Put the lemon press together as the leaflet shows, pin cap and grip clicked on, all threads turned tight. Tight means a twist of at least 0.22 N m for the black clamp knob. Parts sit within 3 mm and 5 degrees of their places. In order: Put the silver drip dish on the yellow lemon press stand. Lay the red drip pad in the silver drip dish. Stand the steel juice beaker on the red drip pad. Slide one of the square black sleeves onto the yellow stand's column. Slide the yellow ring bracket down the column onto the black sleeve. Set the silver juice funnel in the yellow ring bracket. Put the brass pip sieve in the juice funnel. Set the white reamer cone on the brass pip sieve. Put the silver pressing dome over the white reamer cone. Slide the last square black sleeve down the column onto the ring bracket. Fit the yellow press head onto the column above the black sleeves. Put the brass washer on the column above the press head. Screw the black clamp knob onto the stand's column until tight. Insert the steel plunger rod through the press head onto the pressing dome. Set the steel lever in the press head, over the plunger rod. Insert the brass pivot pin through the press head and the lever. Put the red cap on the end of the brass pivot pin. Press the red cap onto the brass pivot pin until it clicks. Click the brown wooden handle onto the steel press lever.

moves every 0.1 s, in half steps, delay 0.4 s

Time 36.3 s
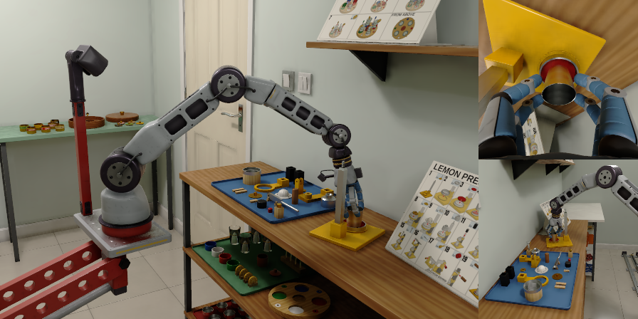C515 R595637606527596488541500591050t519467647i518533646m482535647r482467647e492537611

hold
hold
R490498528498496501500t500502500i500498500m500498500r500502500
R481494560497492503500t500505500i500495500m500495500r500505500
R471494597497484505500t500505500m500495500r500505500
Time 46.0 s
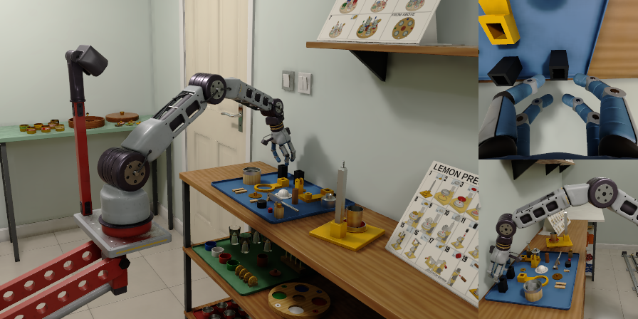C515 R555634748530594516452500588046t519471647i518533646m482516646r482480647e473549672

R500500494510516514500i500501500r500497500
R500500487518530524500i500499500
R499500484523542533500
R499500484522548539500i500497500
R499502484523550541500i500497500
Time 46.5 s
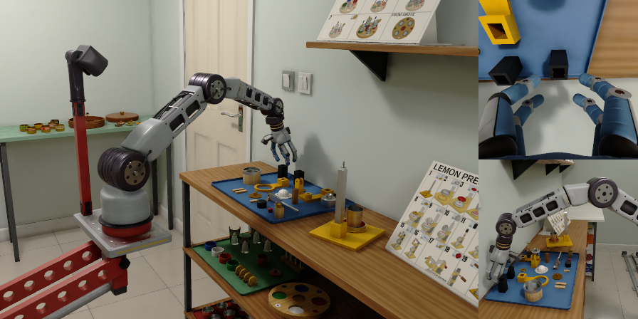C515 R555634748529594517453499588058t519466647i518540646m482533646r482467647e473549672

R498504486522550544500i500497500
R496504487522548544500
R495504491520548546500
R495500491518548547500i500499500
R494502495517546549500
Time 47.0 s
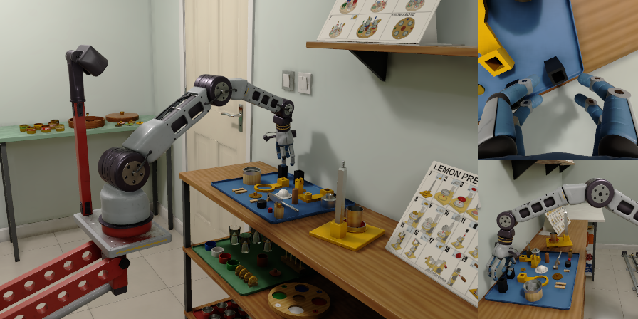C515 R554634744511596527489474596058t519464647i518538646m482535646r482465647e478550667

R494502495516544552500
R495504497514544552500
R498500501514542554500
R501498504514540554500
R506498506515536556500
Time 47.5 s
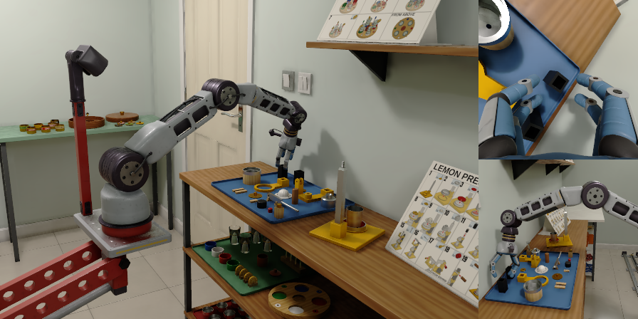C515 R552635742489590543541465584056t519464647i518536647m482535646r482465647e485553662

R507496508513530550500
R507498508511522543500
R504494505508514527500
R505498503504506513500
hold
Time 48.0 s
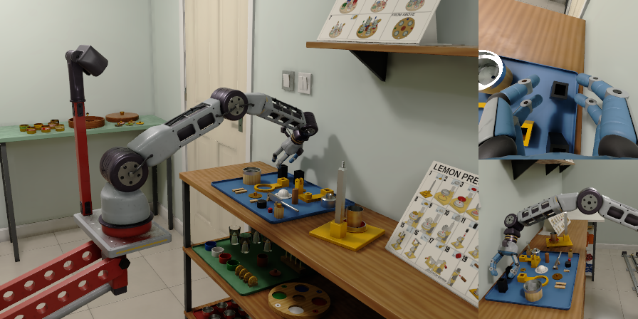C515 R551634743469573561580485558056t519464647i518536647m482535646r482465647e493562658

hold
R498500501
R498504501t500502500i500498500m500498500r500502500
R498522501t500505500i500495500m500495500r500505500
R500540500
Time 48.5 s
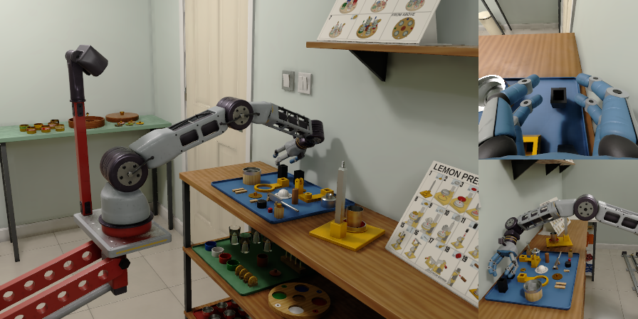C515 R552633745462562569588500548056t519464647i518536647m482535646r482465647e497569657

R500552500t500505500i500495500m500495500r500505500
R500546500t500505500i500495500m500495500r500505500
R500538500t500505500i500495500m500495500r500505500
R500524500t500505500i500495500m500495500r500505500
R500512500t500505500i500495500m500495500r500505500
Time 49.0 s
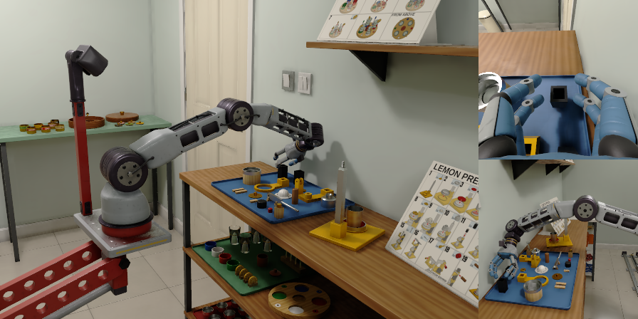C515 R552637745462562569588500548048t519468647i518532647m482532647r482468647e497570657

Rt500505500i500495500m500495500r500505500
Rt500505500i500495500m500495500r500505500
Rt500505500i500495500m500495500r500505500
Rt500503499i500495499m500495499r500505499
Rt500509496i500486495m500487495r500514495
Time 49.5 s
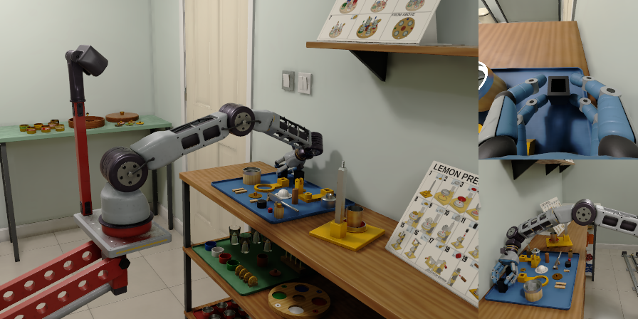C515 R552645745462562569587500548033t519476647i518525647m482525646r482475647e499574658

Rt500515494i500478491m500478491r500522491
Rt500516493i500477490m500477490r500523490
Rt500515494
R500496500i500478491m500478491
R500492500r500522491
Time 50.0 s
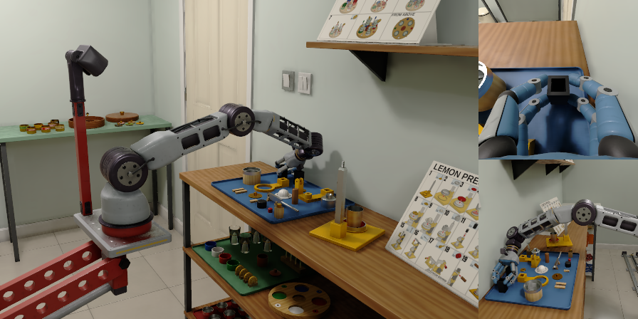C515 R552645745462562569588500548026t519480646i518522646m482521646r482479647e499574658

R500482500
R500474500
R503458489500502500500
R507446467498508501500
R511436434496514501500
R516436401494520502500
